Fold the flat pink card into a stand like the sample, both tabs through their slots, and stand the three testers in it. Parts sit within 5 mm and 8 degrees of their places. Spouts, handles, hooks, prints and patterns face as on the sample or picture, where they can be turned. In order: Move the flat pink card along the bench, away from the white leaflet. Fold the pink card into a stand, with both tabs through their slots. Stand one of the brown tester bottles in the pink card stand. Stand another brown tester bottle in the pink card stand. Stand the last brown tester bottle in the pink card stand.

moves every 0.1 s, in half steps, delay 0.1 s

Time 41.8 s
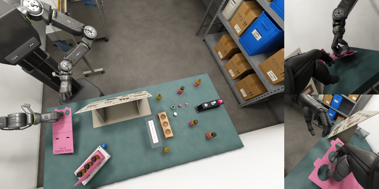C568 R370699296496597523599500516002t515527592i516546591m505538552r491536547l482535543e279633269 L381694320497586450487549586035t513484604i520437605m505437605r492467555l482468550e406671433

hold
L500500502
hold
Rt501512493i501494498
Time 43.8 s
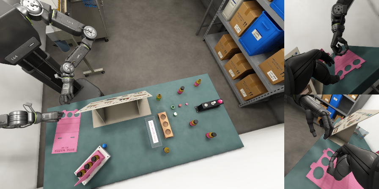C568 R370701296497598519599501512000t515532589i517545591m505537556r492535550l482534544e280633269 L383696318497586450490550586035t513484604i520437605m505437605r492467555l482468550e407670431

R508532515470518496500t499494500i498506500m500500503r500500502 L524502455500508500500
R506526513476516495500l500500501 L519502464
R503518508r500500502l500500501 L511504479
R501510506r500500502l500500501
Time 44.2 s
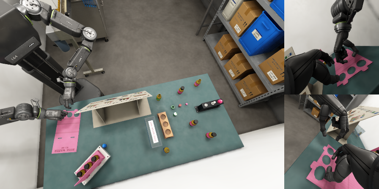C568 R371707297499600504600501503013t514521591i514558592m505537562r492534553l481534547e283636269 L386697310495586450493550587035t513484604i520437605m505437605r492467555l482468550e409667424

Rl501500501
Rl501500501
Rr500500501 L500500502
Rl500500501
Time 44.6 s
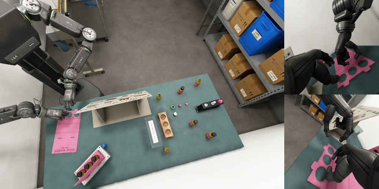C568 R371708298500600501600500500013t514521591i514558592m505537562r492534555l482534549e283638270 L386697309495586450494550587035t513484604i520437605m505437605r492467555l482468550e409666423

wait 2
R500514502498500500500
R500528502
R500538502
R500540502
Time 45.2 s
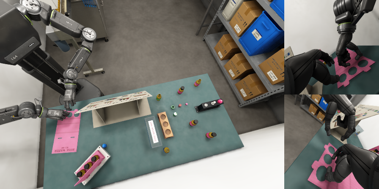C568 R372710298500600500600500500013t514521591i514558592m505537562r492534555l482534549e284638270 L386697309495586450494550587035t513484604i520437605m505437605r492467555l482468550e409666423

R500534502
R500526502
R500516502
hold
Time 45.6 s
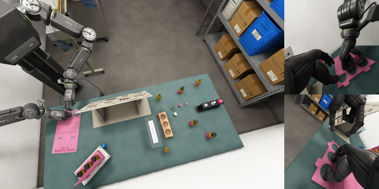C568 R372715298500600500600500500013t514521591i514558592m505537562r492534555l482534549e285641271 L386697309495586450494550587035t513484604i520437605m505437605r492467555l482468550e409666423

hold
R498504504
R498504504500500502500t501500500i500501501
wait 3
Rt501502500i500498501l501499501
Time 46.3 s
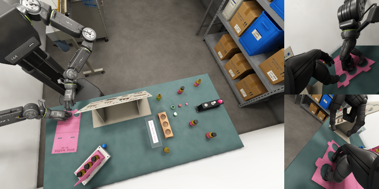C568 R372716297500600500600500500013t514521590i514557591m505537562r492534555l482534549e285642271 L386697309495586450494550587035t513484604i520437605m505437605r492467555l482468550e409666423

Rt500505500i500496501
hold
Ri500496501
Ri500496501
Ri500496501
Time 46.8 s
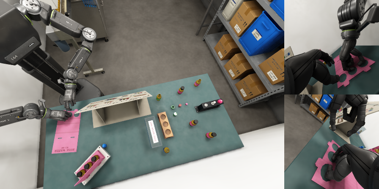C568 R372716298500600500600500500007t514526590i515554591m505537562r492534556l482533550e285642271 L386697309495586450494550586035t513484604i520437605m505437605r492467555l482468550e409666423

Rt500501501i500496501
Rt500502501i500496501
Rt500503500i500496501
Ri500496501
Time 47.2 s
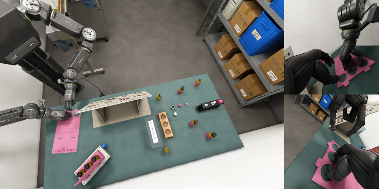C568 R372716298500600500600500500004t514527590i515550591m505537562r492534556l482533550e285642271 L386697309495586450494550586035t513484604i520437605m505437605r492467555l482468550e409666423

Rt500503500i500496501
Rt500501499i500499499
Rt501503498i501497498m500500498r500500498l500500498
Rm500500497
R498502502t501504499i501496499r500500497
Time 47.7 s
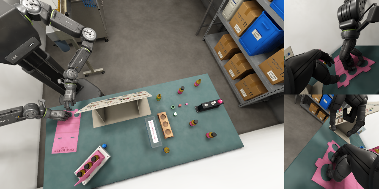C568 R372716298500600500600500500001t514528590i516548591m505537562r492534555l482533550e285642271 L387697309495586450494550586035t513484604i520437605m505437605r492467555l482468550e409666423

R498496502502500500500t500505498i500495498m500500497l501500498
R498486502506500501500
R498470502512500500500m500500497r500500498l501500498
R500454502516500500500
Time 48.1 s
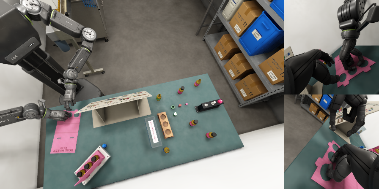C568 R372716298500600501600500500001t514528590i515548591m505537558r492534553l483533547e285642271 L386697309495586450494550587035t513484604i520437605m505437605r492467555l482468550e409666423

R500440502522500501500
R500432504526500501500t501505498i501495498m500500498r500500498l500500498e491456493
R500428504528500500500e487452492
R500430504528500500500e485458494
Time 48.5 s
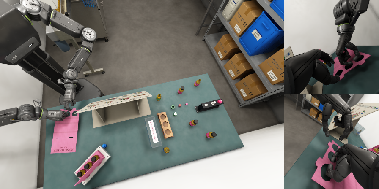C568 R372708298500599511600500500001t514528590i515548591m505537556r492534551l483533546e283637270 L386697309495586450494550587035t513484604i520437605m505437605r492467555l482468550e409666423

R500448504m500501498r500501498l500501499
R500468504512500500500
hold
hold
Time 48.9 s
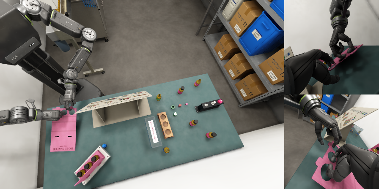C568 R372700298500597523600500500002t515528590i516547592m505537554r492534549l482533544e281632269 L386697309495586450494550587035t513484604i520437605m505437605r492467555l482468550e409667423

Rr500501499l500501499
hold
L500500500
L501500490
L503502478498502500500
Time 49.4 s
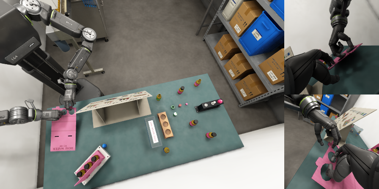C568 R372699299500597524600500500002t515528590i516547592m505538553r492535548l482535543e281631269 L387697309495586450494550587035t513484604i520437605m505437605r492467555l482468550e409667423

L502504466
R500502502 L503506462
R500506504 L504504470
R498510504 L502500480
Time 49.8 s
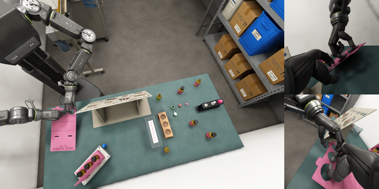C568 R372699299500597524600500500002t515528590i516547592m505538553r492535548l482535543e281631269 L387698304494586449495550586035t513484604i520437605m505437605r492467555l482468550e408666419

R497508506 L501498492
hold
hold
R500500504
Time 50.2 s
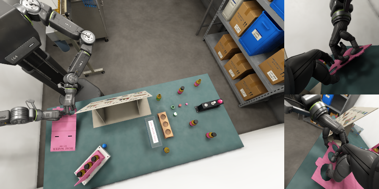C568 R372700299500597524600500500002t515528590i516547592m505538553r492535548l482535543e281632269 L387698302494586449495550586035t513484604i520437605m505437605r492467555l482468550e408666417

hold
hold
Rt500503499i500497499
Rt500500499i500499500
Rt500499500i500501500
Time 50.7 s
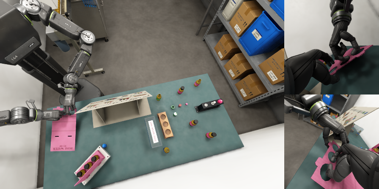C568 R372701299500597524600500500002t515528591i515547592m505538553r492535548l482535543e281632269 L387698302494586449495550586035t513484604i520437605m505437605r492467555l482468550e408666416

Rt500498500i500502500
Rt500497500i500503500
Rt500493501i499508500m500499503r500499502l500500502
Rt499489501i498513500m500499506r500499505l500499503
Rt499486502i498517500m500499506l501498503
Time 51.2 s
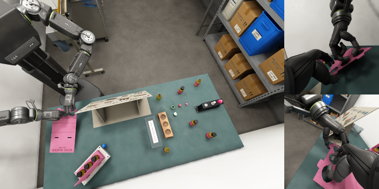C568 R372701299500597524600500500005t515526590i515549592m505538553r492535548l482535543e281632269 L387698302494586449495550586035t513484604i520437605m505437605r492467555l482468550e408666416

Rt498488502i498516501m500500505l500499504
Rt499491500m500500504
Rr500500502l500500503
Ri500504500
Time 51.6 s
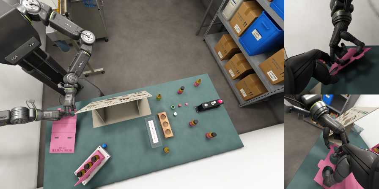C568 R371701299500597524600500500030t513510593i513568593m505536560r492534552l482533548e281632269 L387698302494586449495550586035t513484604i519437605m505437605r492467555l482468550e408666416

R499492496496498500500 Li501500500
R496480483490492501500r500500502l500500501
R498482455488490500500
R504494420490492501500i499502499 Li501502500
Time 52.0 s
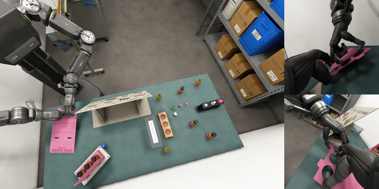C568 R371700298500598522600500501033t513508592i513570593m505536562r492534554l482533550e281632269 L387698302494586449494550586036t513484604i520435605m505437605r492467555l482468550e408666417

R510512386
R515528367496500500500
R516538371i500499500 Li499500500
R516544391 L500496500
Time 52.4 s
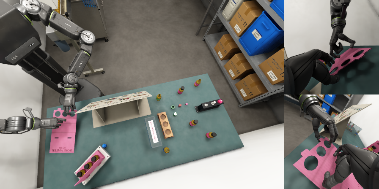C568 R372700286499598518600500505034t513508592i512572592m505536562r492534556l482533550e280631269 L387698302494586449494550586035t513484604i521437605m505437605r492467555l482468550e408666417

R511550425500500500500 L500494498
R509552461502500500500 L500492496
R507554489 L499490494
R505556505504500500500 L499488494
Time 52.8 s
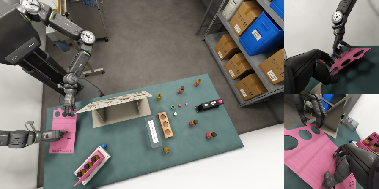C568 R374708269499598519600500505033t513508592i512571592m505536562r492534556l482533550e284636269 L387698301494586449495550586035t513484604i520437605m505437605r492467555l482468550e408666416

R505546509 L500474482
R501532508506500501500 L501450464
R499516506506500499500i500500501 L504426440e514440435
R497512506508500501500 L504412422
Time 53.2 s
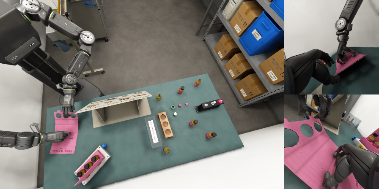C568 R375715270499598521600500505033t513508591i513570591m505536562r492534556l482533550e287640270 L387695298494586449495550586036t513485604i520437605m505437605r492467555l482468550e408664413

R499512506510500501500 L506414404
R499512506510500501500 L506424390
R497512506510500501500t499501501 L507438380t500497500
Ri500501503 L506456372
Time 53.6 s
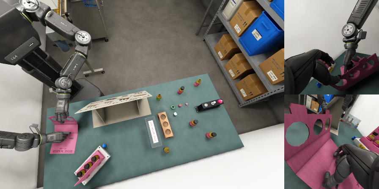C568 R375715269500597525600499504033t513508591i513570591m505536562r492534556l482533550e287642271 L388683285494586450495550586037t513486604i520437605m505437605r492467555l482468550e409653400

R497512508506500503500 L505474412
R499512506i500500501 L502490486t499500500
L498508560t500501500
R499512508500500502500 L498526609
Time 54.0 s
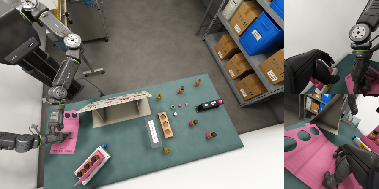C568 R375715270499596528600500504032t513508591i513571593m505536562r492534556l482533550e288642271 L388677270494586450495550586034t513484604i520437605m505437605r492467555l482468550e404645386

R499510508498500502500 L497544621
R499510508496498500500t499500502 L495562616e525562606
R499506506496498500500 L493572604e512558594
R497500506496500500500 L493572588e504552581
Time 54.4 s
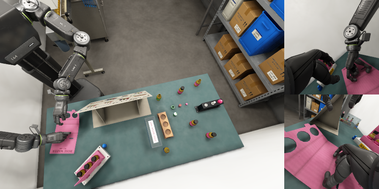C568 R375715270499596528600500504032t513509591i512570593m505536562r492534556l482533550e288642271 L388682286495586449494551586035t513484604i520437605m505437605r492467555l482468550e409654401

R497484510496500500500 L494560566e498542560
R498462520t498499501i500502500e491468493 L497538542e497526536
R500442532496500500500 Le498512518
R501432542t500499499i500500499
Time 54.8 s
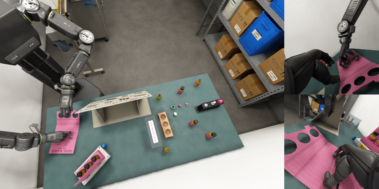C568 R375713271499597526600500505032t512508593i512571593m505536562r492534556l482533550e287640270 L388692297494586449494551586035t513485604i520437605m505437605r492467555l482468550e409661412

R501442542t501500499
R500462530498500500500 L498500504
hold
hold
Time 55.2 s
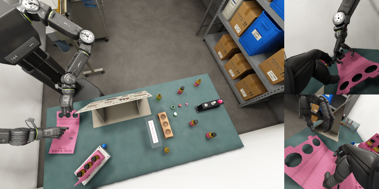C568 R376705275499597524600500504033t512508592i513571592m505536562r492534556l482533550e285634269 L387693298494586449495551586035t513485604i520437605m505437605r492467555l482468550e409662413

L500500502
hold
hold
hold
R498502484502502500500 L500506514
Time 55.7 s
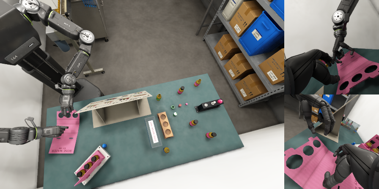C568 R376704276499597524600500504033t513508592i513571592m505536562r492534556l482533550e284633269 L387693298494586449495550586035t513485604i520437605m505437605r492467555l482468550e409662413

R497508461502504500500 L501516526
R496512439504506500500 L503524539
R495516429504506500500 L502528545
R493520429506506501500 L503534541
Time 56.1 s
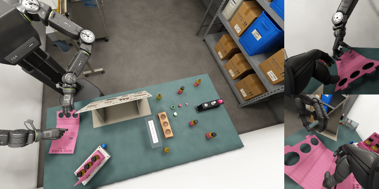C568 R375705272499597525600500503033t513508592i513571592m505536562r492534556l482533550e285635269 L388695300494586449495550586035t513485604i520437605m505437605r492467555l482468550e409663415

R495524431504506500500 L502540532
R496530437504504500500 L502546518
R497534447 L500548504
R497536463502502500500 L500538488
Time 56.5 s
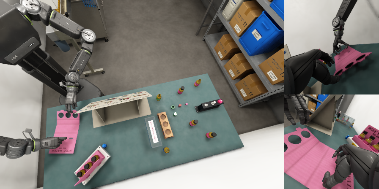C568 R375708262500596528600500500033t513508592i513571592m505536562r492534556l482533550e287639270 L388700305494586449495550586035t513485604i520437605m505437605r492467555l482468550e408667420

R497534477 L499524476
R499528492 L500510468
R498524498 L498502468
R500516502 L499498474
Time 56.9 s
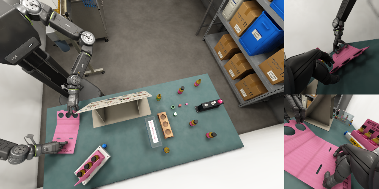C568 R374713256500596529600500500033t513508592i513571592m505536562r492534556l482533550e290643271 L388706303494586449495550586035t513485604i520437605m505437605r492467555l482468550e406669417

R500512502 L498498482
R500512504
hold
hold
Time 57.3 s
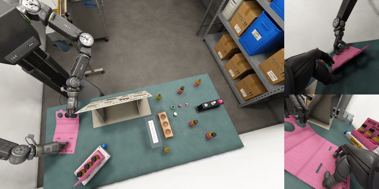C568 R374715256500596529600500499033t514508591i513571592m505536562r492534556l482533550e291644271 L388706299494586449495550586035t513485604i520437605m505437605r492467555l482468550e405669414

Rt498500501
hold
Ri500499501
hold
Rt497499501
Ri499499501 L502500500
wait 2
Rt497500501
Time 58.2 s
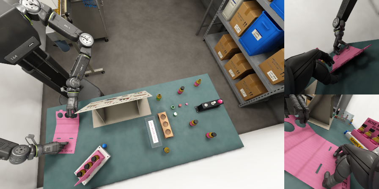C568 R374715256500596529600500499033t513508592i513570592m505536562r492534556l482533550e291644271 L388706299494586449495551586035t513485604i520437605m505437605r492467555l482468550e405668413

Ri500500501
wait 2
Rt496501502 L501478490
L501454480
L500430466498498500500
Ri500501501 L499416458496498500500
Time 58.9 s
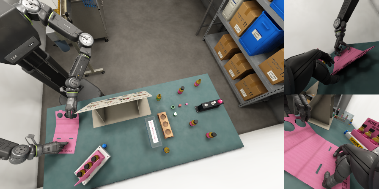C568 R374715256500596529600500499033t513508592i513570592m505536562r492534556l482533550e291644271 L388702297494586449495551586036t513485604i520437605m505437605r492467555l482468550e406667412

L499412443494496499500
L501412430492494499500e498464437
R498512504502498498500 L501422413488492499500e483472423
L502434402488490499500t500499500
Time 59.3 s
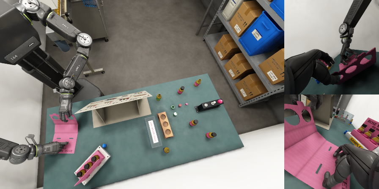C568 R374715256500596529600500499033t513508592i513570592m505536562r492534556l482533550e291644271 L388689288496584447493553584036t513486604i520437605m505437605r492467555l482468550e407662405

R498512504504498499500 L499448393486490498500
R498512504506500501500 L500460391486490496500t500498500
R498512504506500501500t495501502 L500476391488490499500
R498512504506500501500 L501490395488490499500t500497500e434476403
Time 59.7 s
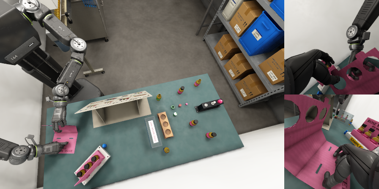C568 R374714256500595531600500499033t513508592i513570593m505536562r492534556l482533550e291644271 L388681272499581441489559580037t512486604i520437605m505437605r492467555l482468550e401658392

R498512504506498499500 L501502399490492499500e427466404
L501506415492494497500e430466415
L500498470498498498500e480478469
L500486534502502498500e537490529
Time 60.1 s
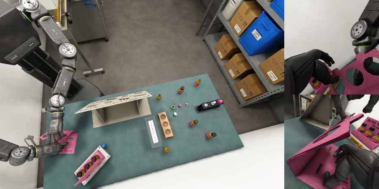C568 R374714256500594533600500499033t513508592i513571593m505536562r492534556l482533550e292645272 L388681257502578437487562577035t512484605i520437605m505437605r492467555l482468550e391654378

R500512504500500500500 L501484587508504501500
R499512506498500500500t494500501 L501492617510508501500
R499512506496500500500 L500510625512510503500
L498530625514512502500
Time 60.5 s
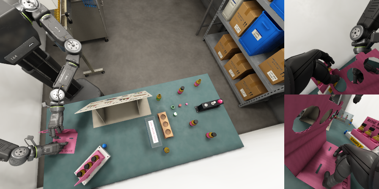C568 R374714256500594533600500499033t513508592i513571593m505536562r492534556l482533550e292645272 L388679268501580440488560579034t513483605i520437605m505437605r492467555l482468550e398653384

R498512504496500500500 L497550619514512502500
R498510504496498500500 L498564609514510502500t500501500
R498510504494498499500 L500578597514510502500
R500504504 L500582583512508503500
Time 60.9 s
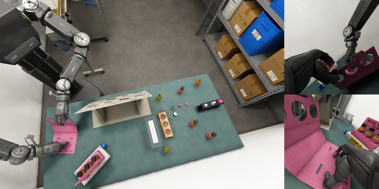C568 R374714256500595531600500499033t513508592i513571593m505536562r492534556l482533550e291644272 L388684284498583444492555583034t513483605i520437605m505437605r492467555l482468550e408655399

R499488508494500499500 L498568560
R500470518494500499500e483470492 L497546538506504501500
R500454548492500499500 L499522520
R500444579492500499500t501500499i500499499 L499508512502502500500
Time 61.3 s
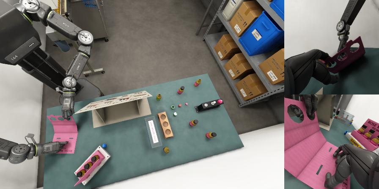C568 R374714256500596528600500499033t509508593i513571593m505536562r492534556l482533550e290643271 L389695294495586449494551586035t512484605i520437605m505437605r492467555l482468550e409659408

R500446599t504499499
R501452601494500499500
R501466575 L500500504
hold
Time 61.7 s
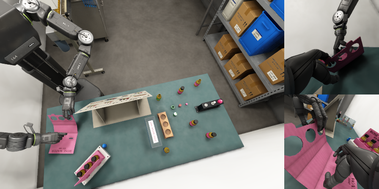C568 R375706268500597524600500499033t511508592i513570592m505536562r492534556l482533550e284635269 L388696295495586449495550586035t512484605i520437605m505437605r492467555l482468550e410659409

Rt501500500
hold
hold
hold
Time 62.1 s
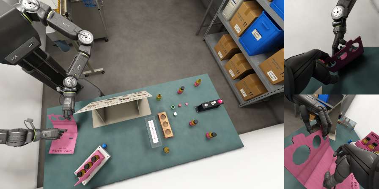C568 R375704273500597524600500499033t513508592i513570592m505536562r492534556l482533550e283633269 L388696295494586449495550586035t512484605i520437605m505437605r492467555l482468550e410659409

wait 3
L498498504
hold
R500498504
hold
hold
R500508518 L500500504
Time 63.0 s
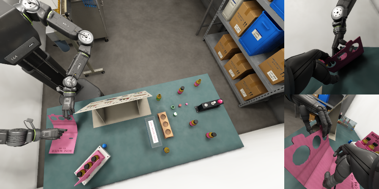C568 R375704273500597524600500499033t513508592i513570592m505536562r492534556l482533550e283633269 L388696295494586449495550586035t512484605i520437605m505437605r492467555l482468550e410659409

R498516534 L497500506
R497526542
R499530540
R498536532 L500498502
